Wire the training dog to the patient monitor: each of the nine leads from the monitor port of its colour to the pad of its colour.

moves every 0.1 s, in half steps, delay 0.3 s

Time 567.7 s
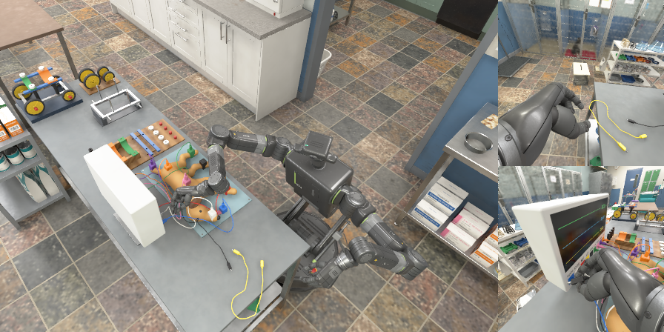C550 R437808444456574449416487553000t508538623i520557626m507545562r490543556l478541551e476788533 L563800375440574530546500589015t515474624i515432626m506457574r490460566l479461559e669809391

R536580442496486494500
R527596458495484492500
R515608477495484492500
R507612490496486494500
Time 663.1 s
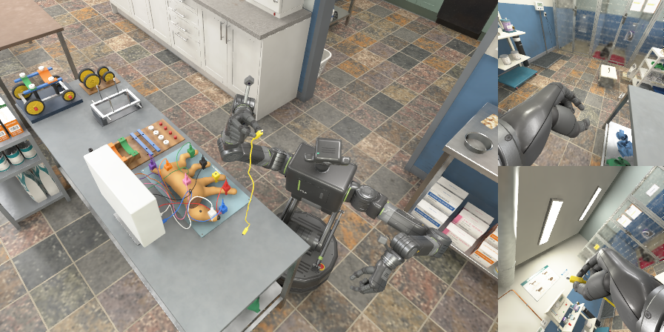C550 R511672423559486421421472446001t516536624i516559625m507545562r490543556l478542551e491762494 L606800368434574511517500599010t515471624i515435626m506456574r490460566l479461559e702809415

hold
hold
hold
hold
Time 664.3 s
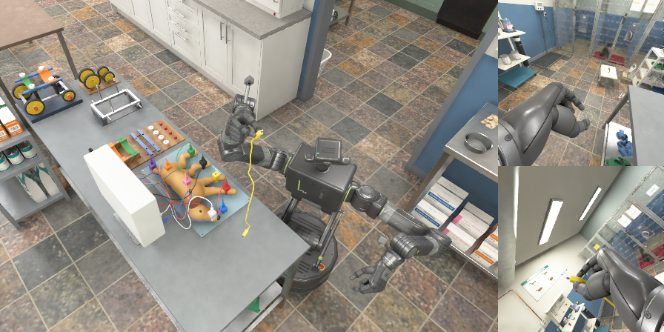C550 R511672423559486421421472446001t516536624i516559625m507545562r490543556l478542551e491762494 L606800368434574511517500599010t515471624i515435626m506456574r490460566l479461559e702809415

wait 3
R504516500
R508538495
R509564489
R511580487502500498500
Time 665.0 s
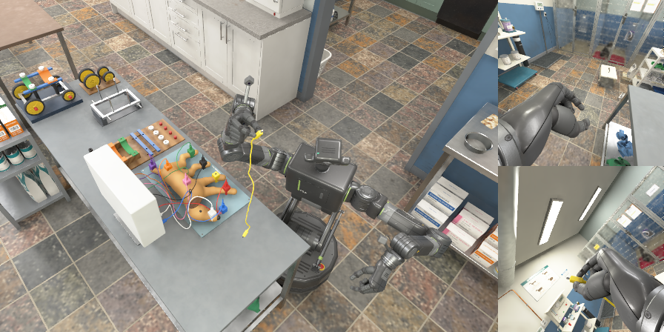C550 R511672423559486421421472446001t516536624i516559625m507545562r490543556l478542551e491762494 L606800368434574511517500599010t515471624i515435626m506456574r490460566l479461559e702809415

R513584489505498490500
R512578493509496479500t502513496i502487496
R506566498512494471500t501516495i502484495
R502562500516494465500t502518493i503482493
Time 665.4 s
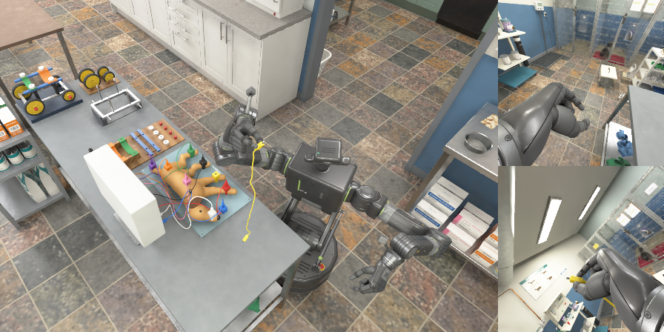C550 R513683421559485420420472446001t516536624i516559625m507545562r490543556l478542551e484771494 L606800368434574511517500599010t515471624i515435626m506456574r490460566l479461559e702809415

R500560502518494463500t502521492i504480492e486534495
R496560504518494463500t502523491i504477490e486534497
R492558507516494463500t503524490i502476489
R489558509516494465500
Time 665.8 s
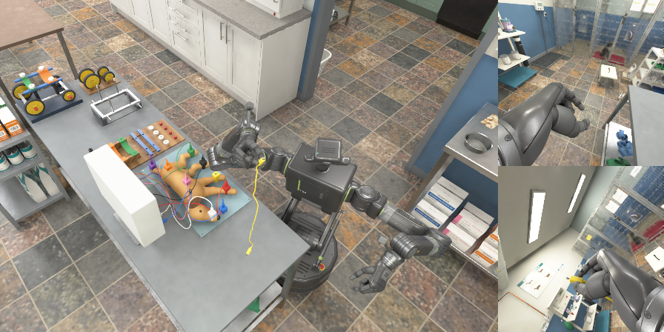C550 R515698419558481421419491442001t516536624i516559625m507545562r490543556l478542551e478779494 L606800368434574511517500599010t515471624i515435626m506456574r490460566l479461559e702809415

R487556515516494463500t506524490
R485558517518494463500
R483556519518494463500
R479554519518494463500
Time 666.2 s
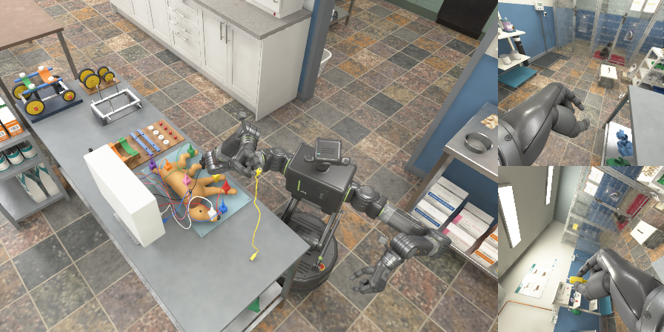C550 R513710420556475421422519440000t514536624i516558625m507545562r490543556l478542551e475786494 L606800368434574511517500599010t515471624i515435626m506456574r490460566l479461559e702809414

R477552522516494463500
R475550524516492463500t502524490
R472548526516492465500t501521492i504480492
R472546528518494465500t501518493i503483493
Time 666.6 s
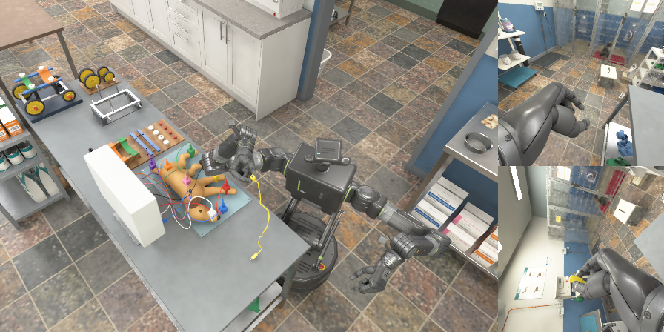C550 R510721423551470420433545441000t517536624i516558625m507545562r490543556l478542551e472793498 L606800368434574511517500599010t515471624i515435626m506456574r490460566l479461559e702809414

R472546530518494463500t500515495i501485494
R472546530516494463500t501510497i498489496
R472546528516494463500t502513496i501487495
R474542526516494467500t502511496i502490496
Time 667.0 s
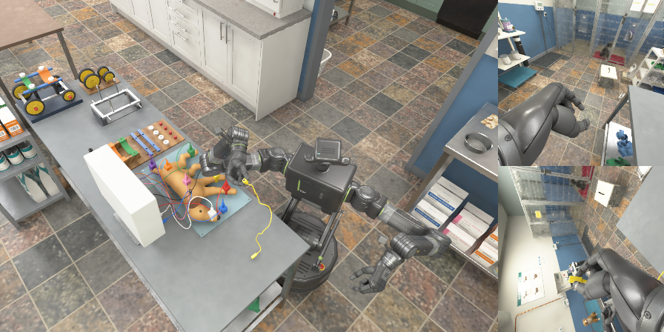C550 R504731427547467418450567444000t516536624i519558625m507545562r490543556l478542551e468800503 L606800368434574511517500599010t515471624i515435626m506456574r490460566l479461559e702809414

R483526517511496479500
R495508508
hold
R502498502500500500500
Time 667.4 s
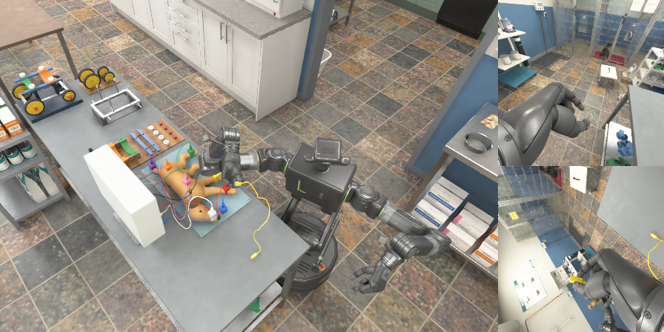C550 R498741432541465416472583451001t516536624i516559625m507545562r490543556l478542551e466807509 L606800368434574511517500599010t515471624i515435626m506456574r490460566l479461559e702809414

hold
hold
hold
hold
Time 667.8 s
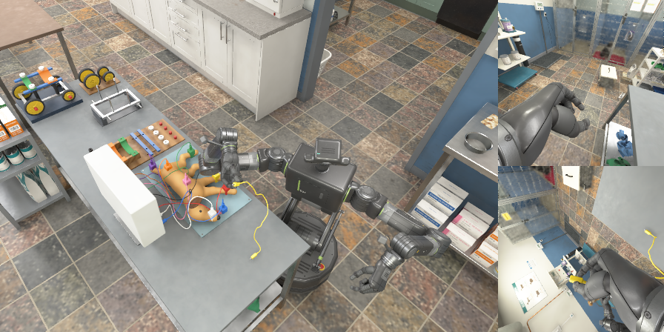C550 R498742433541465416475585453001t516536624i516559625m507545562r490543556l478542551e465808510 L606800368434574511517500599010t515471624i515435626m506456574r490460566l479461559e702809414

hold
B498499497
B489497486
B476495469
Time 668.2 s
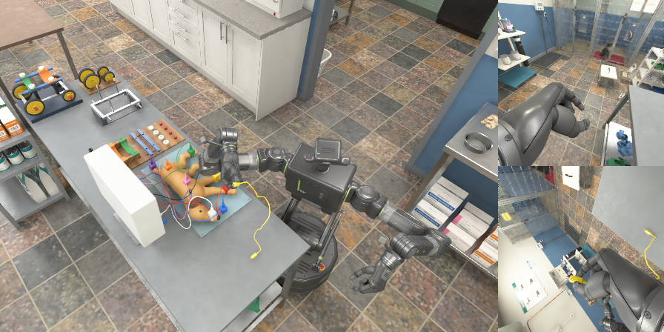C550 R498742433541465416475585453001t516536624i516559625m507545562r490543556l478542551e465808510 L606800368434574511517500599010t515471624i515435626m506456574r490460566l479461559e702809414

B464493452
B455491441
R501496510 B451490436
B453490438
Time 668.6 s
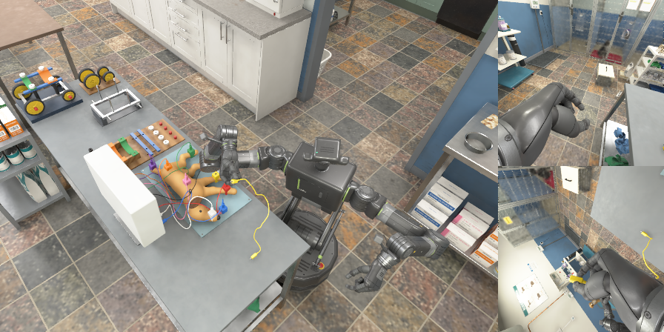C550 R495743440537465414473585454001t516536624i516559625m507545562r490543556l478542551e467808521 L601801371435574515521499598010t515471624i515435626m506456574r490460566l479461559e699809415

B460492446
B470494460
B484497478
hold
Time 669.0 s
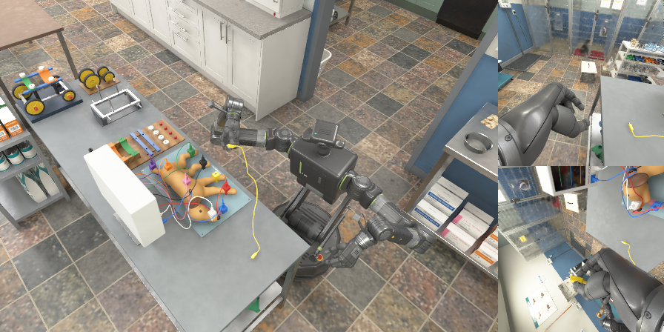C550 R492742483521464409465584459001t516536624i516559625m507545562r490543556l478542551e477807564 L583799395438574525539500592010t515471624i515435626m506456574r490460566l479461559e687809418

hold
hold
hold
hold
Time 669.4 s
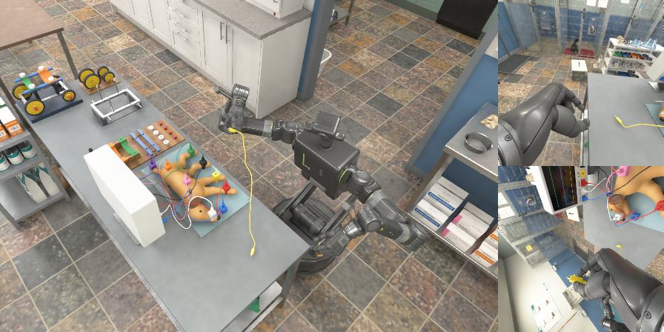C550 R493742500513465407462584462001t516536624i516559625m507545562r490543556l478542551e484808582 L576800405440574530546500589010t515471624i515435626m506456574r490460566l479461559e681809420

hold
hold
Rt500510497i501489496
hold
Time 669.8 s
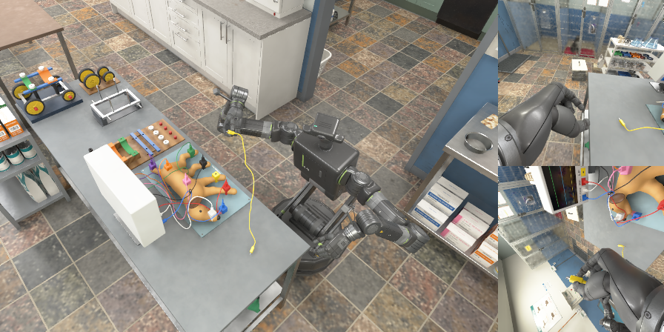C550 R492742498514465407462585462001t516536624i516559625m507545562r490543556l478542551e484807582 L576800404441574531546500589010t515471624i515435626m506456574r490460566l479461559e681809420

hold
hold
hold
hold
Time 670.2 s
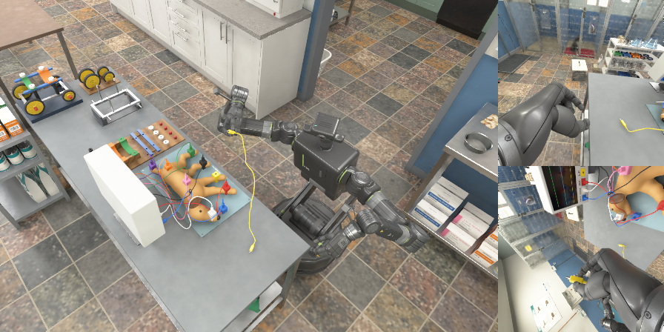C550 R492742498514465407462585462001t516536624i516559625m507545562r490543556l478542551e484808582 L576800404440574531546500589010t515471624i515435626m506456574r490460566l479461559e681809420

hold
hold
hold
R493516514501498484500
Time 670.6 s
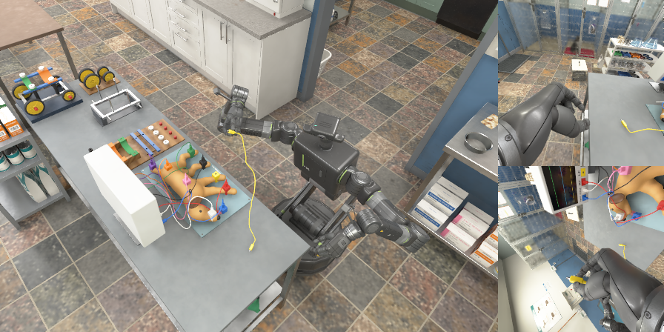C550 R492742499514465407462585462001t515536624i516559625m507545562r490543556l478542551e484808582 L576800404440574531546500589010t515471624i515435626m506456574r490460566l479461559e681809420

R486534527504496470500
R480546537503494460500
R480546537503494460500
R480546535503494460500
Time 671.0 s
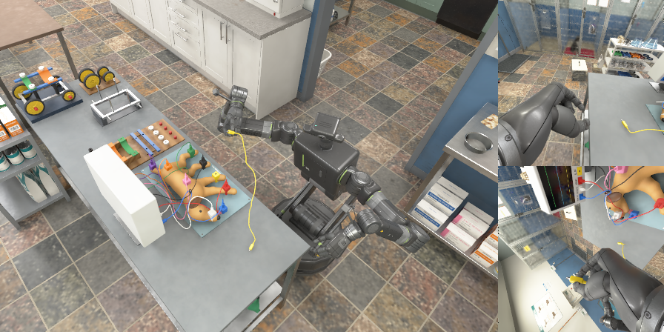C550 R491744500512465407468587463001t515536624i516559625m507545562r490543556l478542551e484808582 L576800404440574531546500589010t515471624i515435626m506456574r490460566l479461559e681809420

R482544535505494460500
R482544535507498459500
R482542535512502461500
R484542533514504463500
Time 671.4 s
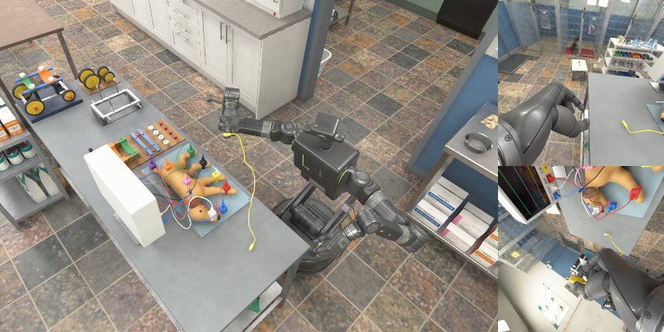C550 R487754507506465407495593464001t515536624i516559625m507545562r490543556l478542551e485816590 L576800404440574531546500589010t515471624i515435626m506456574r490460566l479461559e681809420

R484542533514504463500
R482542533514504463500
R482544535516506461500
R484544533516506463500
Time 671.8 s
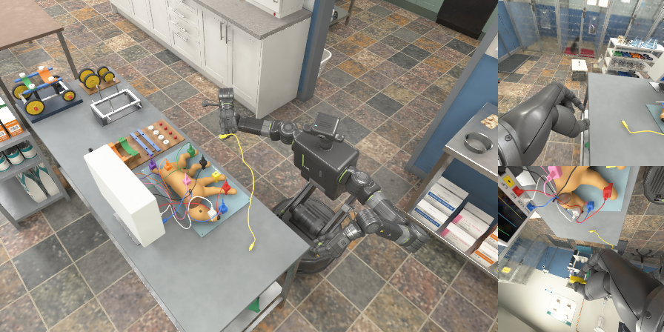C550 R483763513496472404520594471001t515536624i516559625m507545562r490543556l478542551e488820599 L576800404440574531546500589010t515471624i515435626m506456574r490460566l479461559e681809420

R486544531514504463500
R486546529514504463500
R486548527514504461500
R487548523516504461500
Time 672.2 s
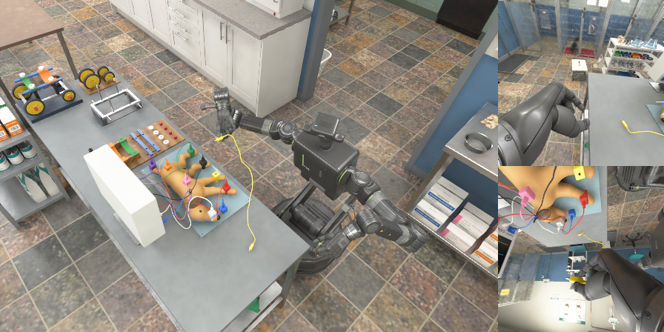C550 R478773520487484402543588479001t515536624i516559625m507545562r490543556l478542551e491822606 L576800404440574531546500589010t515471624i515435626m506456574r490460566l479461559e681809420

R487548523514504463500
R489550521514506463500
R491552519516506463500
R493552516516504463500e513506519
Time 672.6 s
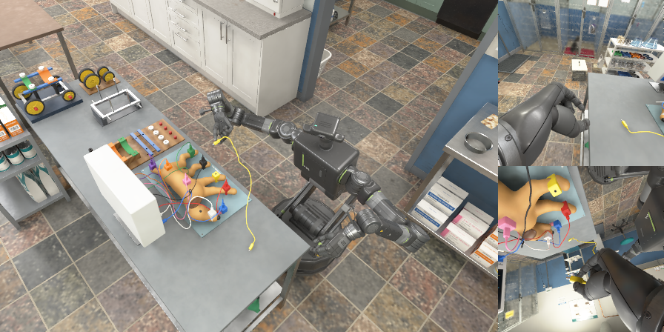C550 R475784524481498402565575486001t515536624i516559625m507545562r490543556l478542551e494823613 L576800404441574531546500589010t515471624i515435626m506456574r490460566l479461559e681809420

R493552514514504463500e511508515
R495554512514504461500
R495556508516506461500
R497556508516506463500
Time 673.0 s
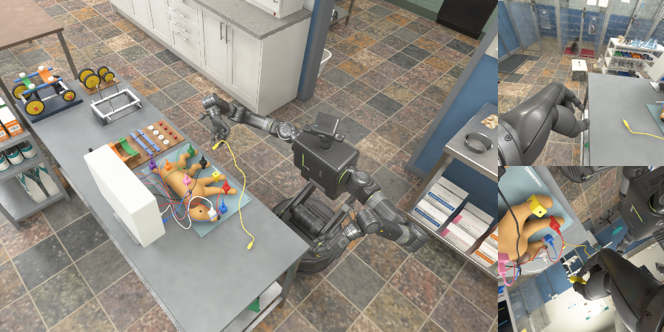C550 R473795528479513403582557490001t515536624i516559625m507545562r490543556l478542551e498824618 L576800404441574531546500589010t515471624i515435626m506456574r490460566l479461559e681809420

R496554506514504463500
R498554504514504463500
R500556502514504461500
R500556500516506463500
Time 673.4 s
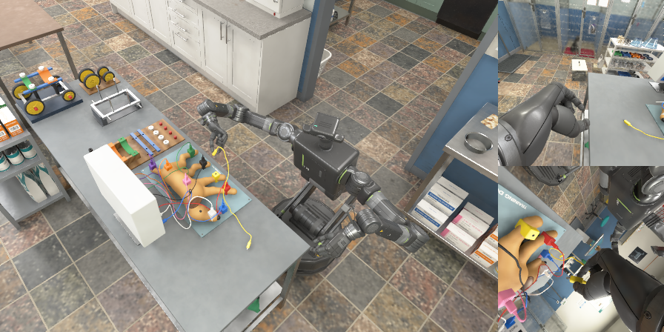C550 R472807530481528406594534491001t515536624i516559625m507545562r490543556l478542551e500825621 L576800404441574531546500589010t515471624i515435626m506456574r490460566l479461559e681809420

R500556500516506463500
R500556498514504463500
R500558500512504463500
R500554500508502475500
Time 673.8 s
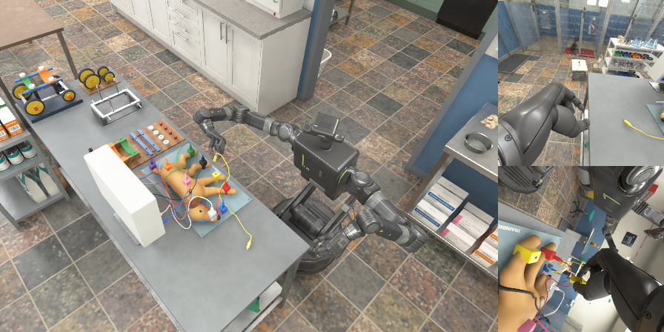C550 R471819530487541410599510490001t515536624i516559625m507545562r490543556l478542551e501827622 L576800404441574531546500589010t515471624i515435626m506456574r490460566l479461559e681809420

R502550500505502488500
R502536500
R502522502
hold
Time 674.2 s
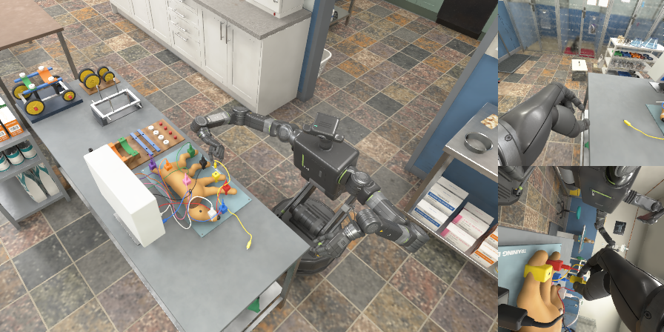C550 R471831530495550413599489488001t515536624i516559625m507545562r490543556l478542551e501830621 L576800404441574531546500589010t515471624i515435626m506456574r490460566l479461559e681809420

hold
hold
hold
R502498500
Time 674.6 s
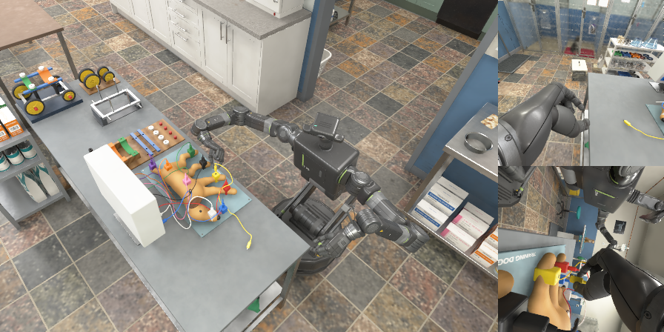C550 R471835530495550414599489488001t515536624i516559625m507545562r490543556l478542551e502831622 L576800404441574531546500589010t515471624i515435626m506456574r490460566l479461559e681809420

R502498498
hold
R502498498
hold
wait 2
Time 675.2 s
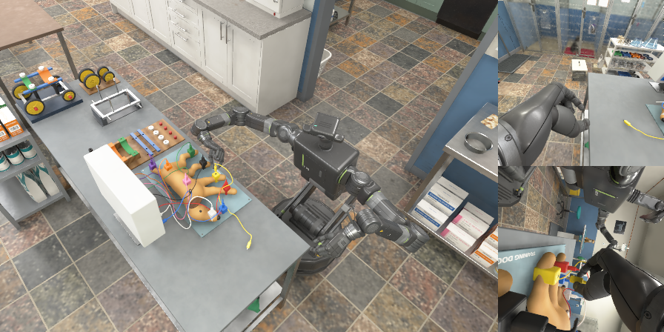C550 R471835530495550414599489488001t515536624i516559625m507545562r490543556l478542551e502831622 L576800404441574531546500589010t515471624i515435626m506456574r490460566l479461559e681809420

R502508502498500500500
R502518504496500502500
R502520504
R502512502
R502510500
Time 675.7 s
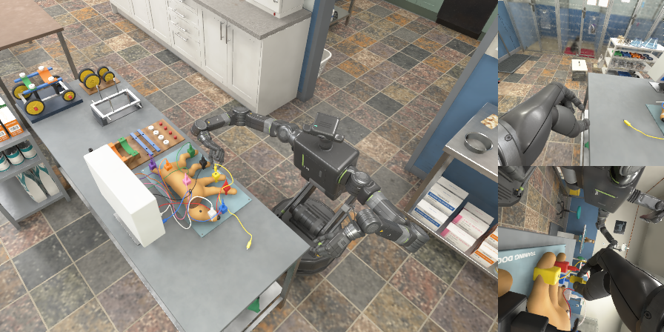C550 R471836529495550414599489488001t515536624i516559625m507545562r490543556l478542551e502831622 L576800404441574531546500589010t515471624i515435626m506456574r490460566l479461559e681809420

R502510500
R500510500
R500508500
R500508500t503512496i502488496
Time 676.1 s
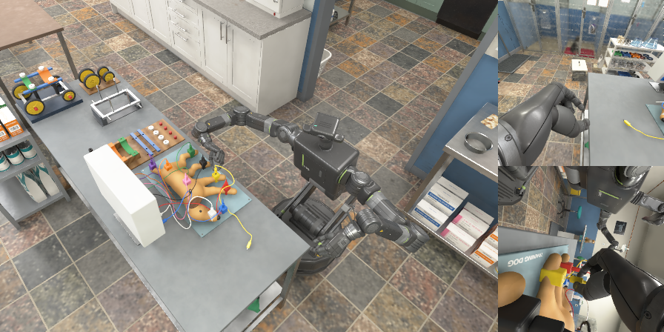C550 R471839530494549413599490488001t515536624i516559625m507545562r490543556l478542551e503832623 L576800404441574531546500589010t515471624i515435626m506456574r490460566l479461559e681809420

Rt503514495i502486495
Rt504517494i503483494
Rt504519493i503481492
Rt505521492i504478491
